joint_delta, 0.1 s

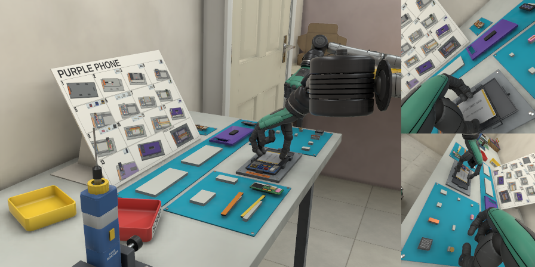R joints 64 55 -45 74 100 -83 -63, 552 -316 926, 0 -1 -100, 28 96 -1, 7, tips 17 31 106, 18 63 108, 6 43 74, -10 40 66, -22 39 60. L joints 94 21 -100 97 48 -74 86, 539 -17 881, 0 0 -100, -100 -2 0, 41, tips 14 -18 124, 23 -73 125, 6 -76 125, -10 -43 56, -22 -42 51. Torso joints 242. Base. Camera 216 945 1263, 46 -83 -31, -87 -49 1

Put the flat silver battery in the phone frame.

R500500500500500500500499t500500500i500500500m500500501r500500500l500500500 L499498497499495499502486t502484497i499506498m500508498r500500500l501501500 B500500500
